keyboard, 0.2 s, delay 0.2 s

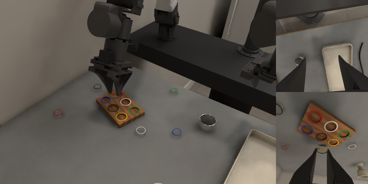R -61 407 491, -20 89 -41, 90 0 -44, 24. L 320 338 412, -3 100 -2, 75 1 -66, 75. Camera 480, 1 64 77, 100 -1 0

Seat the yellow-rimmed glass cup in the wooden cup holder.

R> d5 f6 s12 i2 q1 l1 x2
